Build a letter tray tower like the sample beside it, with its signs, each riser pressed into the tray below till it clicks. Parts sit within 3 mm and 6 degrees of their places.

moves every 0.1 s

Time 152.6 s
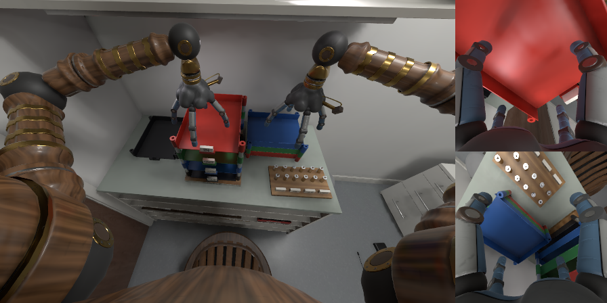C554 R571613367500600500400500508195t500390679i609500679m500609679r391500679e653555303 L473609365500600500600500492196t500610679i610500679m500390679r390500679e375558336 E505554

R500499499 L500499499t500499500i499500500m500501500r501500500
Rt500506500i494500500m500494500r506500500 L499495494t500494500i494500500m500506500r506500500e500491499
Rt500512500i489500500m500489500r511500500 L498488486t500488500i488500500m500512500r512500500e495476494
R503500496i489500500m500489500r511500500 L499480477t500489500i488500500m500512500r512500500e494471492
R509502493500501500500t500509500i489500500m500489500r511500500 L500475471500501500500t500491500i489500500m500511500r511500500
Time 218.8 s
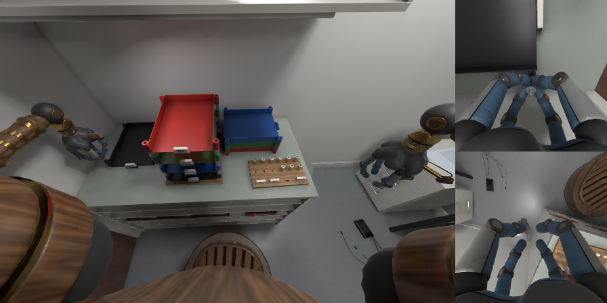C554 R651638319509599490410512543038t500471679i528500679m500529679r471500679e675566226 L330666363500600500572500431013t500516678i517500678m500484678r484500677e334588259 E505554

hold
L500501498
L501503498
L501507498
L500511499
L500512499
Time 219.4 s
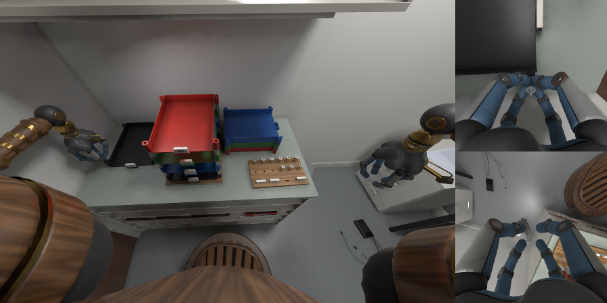C554 R651638319509599490410512543038t500471679i528500679m500529679r471500679e675566226 L330670362500600500572500431013t500516678i517500678m500484678r484500677e335589258 E505554

L501512499
L500513499
L500513499
L500513499t501482488i475501484m501523485r523501485
Lt500481488i471500481m499528482r527500482
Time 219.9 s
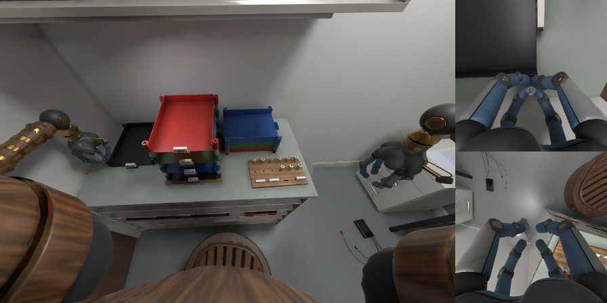C553 R650638320508599490410512543038t500471679i528500679m500529679r471500679e674566227 L330673363500600501572501431013t500516678i517500678m501484677r484500677e334591260 E505554

Lt500479486i468500478m499530479r530500479
hold
Lt500484490i476500484m500523485r523500485
L499506499t500494497i491500496m500508496r508500496
L500502499t500501500i501500500m500499500r499500500
L500501499t500501500i501500500m500499500r499500500
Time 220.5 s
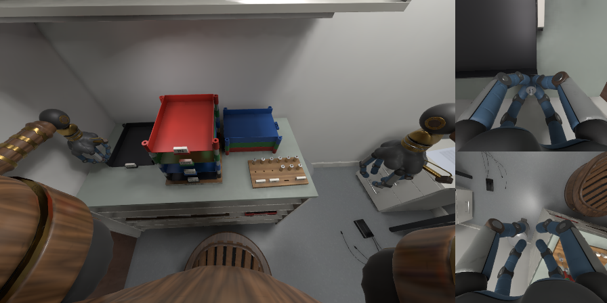C553 R651638320509599490410512543038t500471679i528500679m500529679r471500679e675566227 L330673363500600500572500431015t500517678i517500678m500483677r483501677e335591259 E505554

L500500499t500502500i502500500m500498500r499500500
L500490499t500502500i502500500m500498500r499500500
L500477499t500505500i506500500m500494500r495500500
L500466499t500511500i510500500m500490501r489500500e497486500
L503460500r490500501e497484501
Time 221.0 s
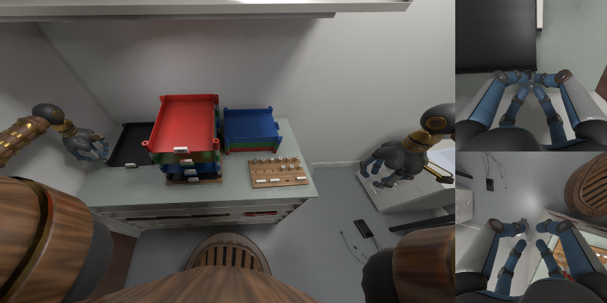C554 R651638319509599490410512543038t500471679i528500679m500529679r471500679e675566226 L330665363500600501572500431027t500524678i523500678m500478677r478501677e334587258 E505554

L514458500500500499500t500506501e497482503
L526460501499500498500i503500501m500497501
L535463502499500497500m500498501
L541467502500500496500
L543469501500501496500
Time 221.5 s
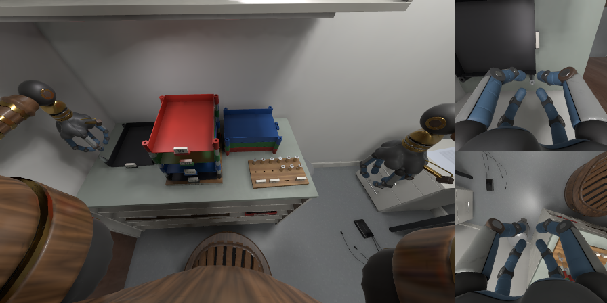C554 R651638319509599490410512543038t500471679i528500679m500529679r471500679e675566226 L345644364504600501572498431040t500530679i529500679m500471679r471501678e333577260 E505554

L544471500500501496500
L545471499500500496500e501494511
L545471497500500496500
L545471496500500496500
L544471495501500496500
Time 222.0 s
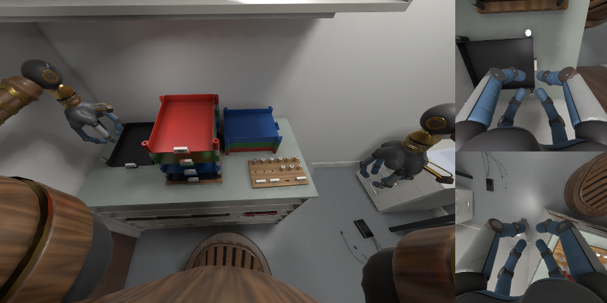C554 R651638319509599490410512543038t500471679i528500679m500529679r471500679e675566226 L370627363509600501571494430040t500530679i530500679m500471679r471501678e333572264 E505554

L543471493
L543469491501499497500
L543469490502499497500
L543470489502500498500
L543470488502500498500
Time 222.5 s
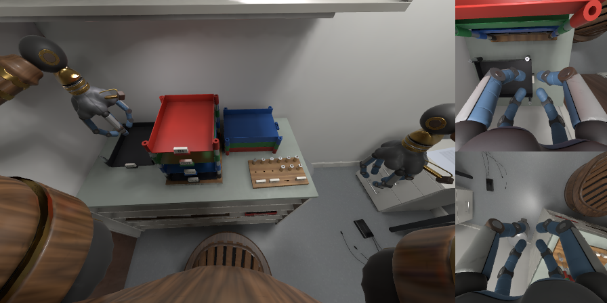C554 R651638319509599490410512543038t500471679i528500679m500529679r471500679e675566226 L394611359512599505572494431040t500530679i530500679m500471679r471501678e333564269 E505554

L543470488502499498500
L544472487
L545474487501499498500
L546476488
L547478488500499498500
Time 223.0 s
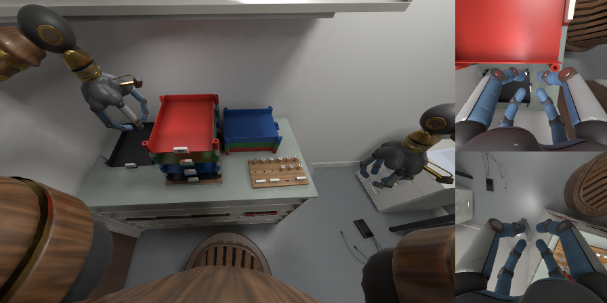C554 R651638319509599490410512543038t500471679i528500679m500529679r471500679e675566226 L419596353513599508573496432040t500530679i530500679m500471679r471501678e336553278 E505554

L549481489499498498500
L550484490498498498500
L551488492498499498500
L552491494497499498500
L553494495497499498500
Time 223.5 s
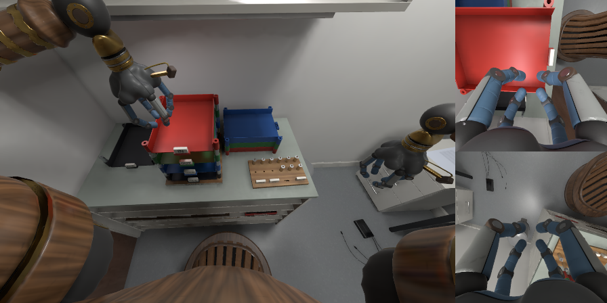C554 R651638319509599490410512543038t500471679i528500679m500529679r471500679e675566226 L446588348515599505575492434040t500530679i530500679m500471679r471501678e346540298 E505554

L553498496497499498500
L552501497496499498500
L552504498496499498500
L552507499496499498500
L551510499496499498500
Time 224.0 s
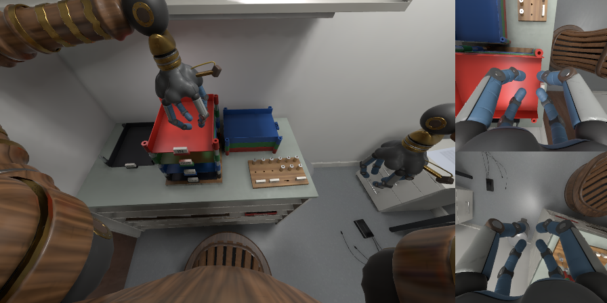C554 R651638319509599490410512543038t500471679i528500679m500529679r471500679e675566226 L476589347516599498576487437040t500530679i530500679m500471679r471501678e365533321 E505554

L550513500497499499500
L550515500497499499500e543498534
L548518500497499499500
L547521501498499499500
L546524502498499499500
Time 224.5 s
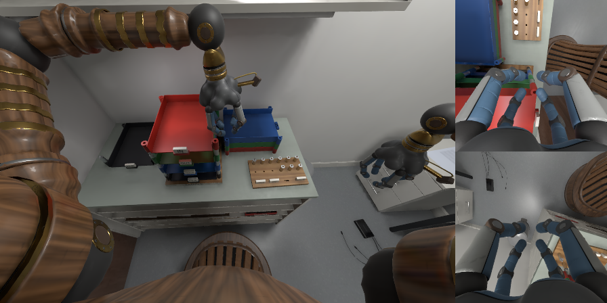C554 R650638319509599490410512543038t500471679i528500679m500529679r471500679e674566226 L504599347516598492577483439040t500530679i530500679m500471679r471501678e389532340 E505554

L544527502
L542530502500500500500
L541533501500500501500
L539535501501500501500
L537536502502500501500
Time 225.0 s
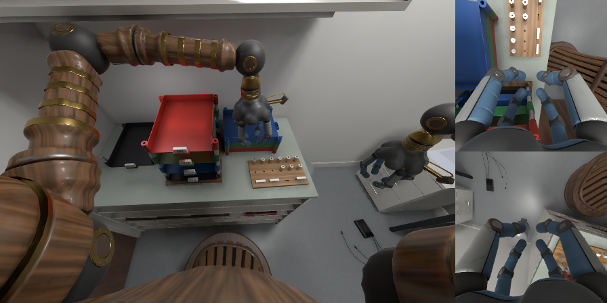C554 R650638319509599490410512543038t500471679i528500679m500529679r471500679e674566225 L527616349513599490578483440040t500530679i530500679m500471679r471501678e414539352 E505554

L536538502502500502500
L535539501502500502500
L534540502503500502500
L533541502503501502500
L533540502504501502500
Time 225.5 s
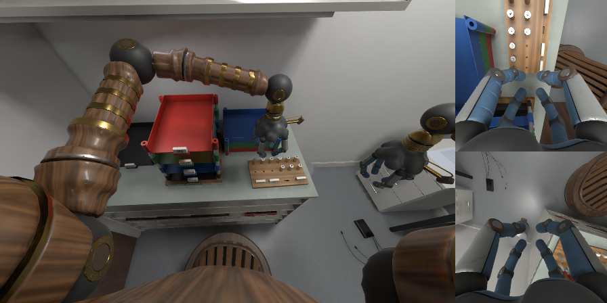C554 R650638319509599490410512543038t500471679i528500679m500529679r471500679e674565225 L547638350508599492578489439040t500530679i530500679m500471679r471501678e439549358 E505554

L534540503504501502500
L534540504503501502500
L534539503503501502500
L534537504504502502500
L532533504504502502500
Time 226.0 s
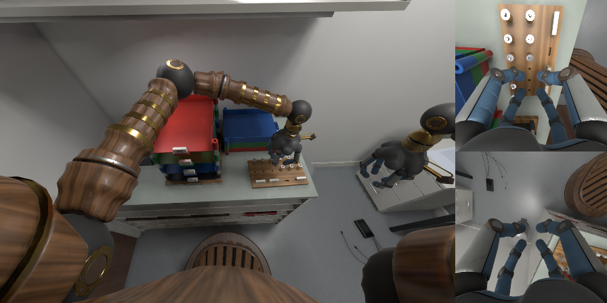C554 R650638319509599490410512543038t500471679i528500679m500529679r471500679e674565225 L567659352502600497577497437040t500530679i530500679m500471679r471501678e464561357 E505554

L524524503
L516515502502501500500
L507508502
hold
hold
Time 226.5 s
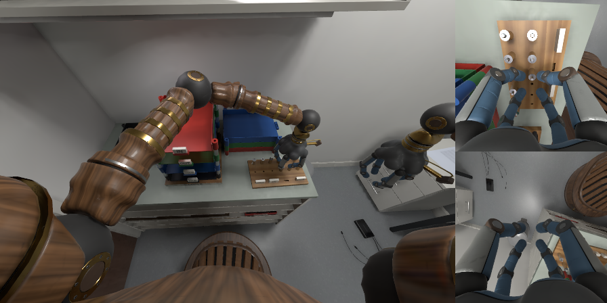C554 R650638319509599490410512543038t500471679i528500679m500529679r471500679e674565226 L575667354500600499576500435040t500530679i530500679m500471679r471501678e474566354 E505554

hold
L499499499500500500500
hold
L499502498
L499507497
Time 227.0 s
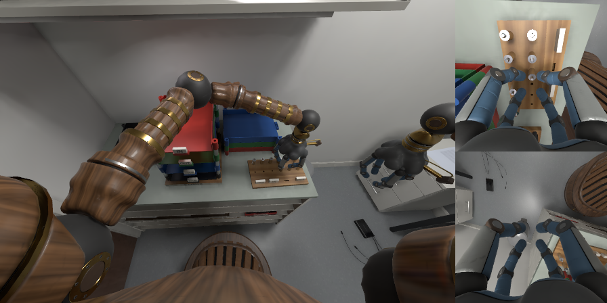C554 R650638319509599490410512543038t500471679i528500679m500529679r471500679e674565226 L575668354500600499576500435040t500530679i530500679m500471679r471501678e474566354 E505554

L499514497501500500500
L499521498
L499522499
L498519500
L498513499
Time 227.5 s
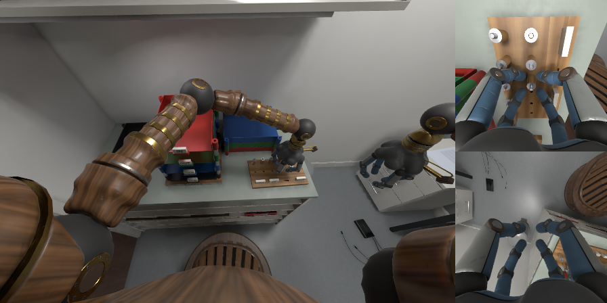C554 R650638319509599490410512543038t500471679i528500679m500529679r471500679e674565226 L575678353500600500576500435040t500530679i530500679m500471679r471501678e476572353 E505554

L499506499
hold
hold
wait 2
L498498499
L497498499
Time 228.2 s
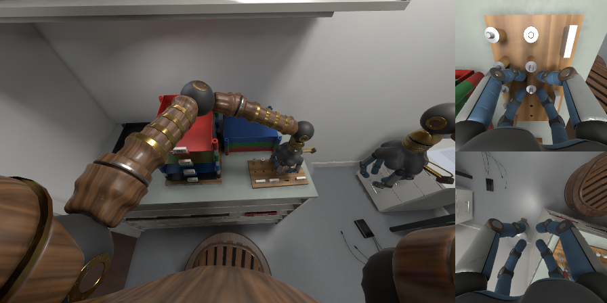C554 R650638319509599490410512543038t500471679i528500679m500529679r471500679e674565226 L574680353500600500576500435040t500530679i530500679m500471679r471501678e476573353 E505554

hold
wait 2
Lt500494500i494500500m500506500r504499501
Lt500488500i489500500m500512500r510499501
Lt500488500i488500500m500513500r512500500
Lt500496499i496500499m500503499r504500499
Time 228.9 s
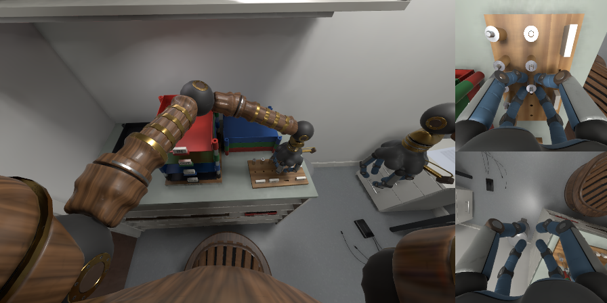C554 R650638319509599490410512543038t500471679i528500679m500529679r471500679e674565226 L574680353500600500576500435022t500520679i521500679m500479680r478500680e476573353 E505554

Lt500493496i488500494m500511494r512500494
Lt500486492i479500488m500521487r520500488
Lt500485492i479500488r521500488
Lt500486492i480500488m500521488r520500488
L499493499t500485491i478500487m500522487r521500487
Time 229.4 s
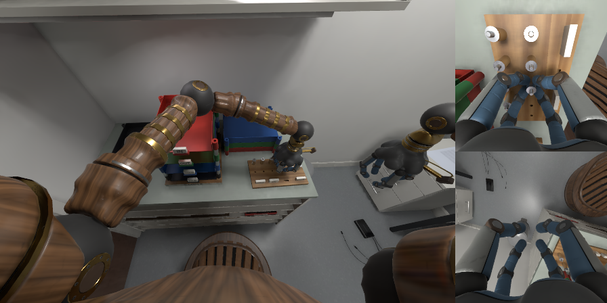C554 R650638319509599490410512543038t500471679i528500679m500529679r471500679e674565226 L574680353500600500576500435014t500517677i517500677m500484677r483500677e476573353 E505554

L499483499t500484491i477500486m500523486r522500487
L499472499
L499465499i476500485m500524485r523500486
L495461499499500499500t500483490r524500485
L487458499499499498500t500482489i474500483m500526483r526500484
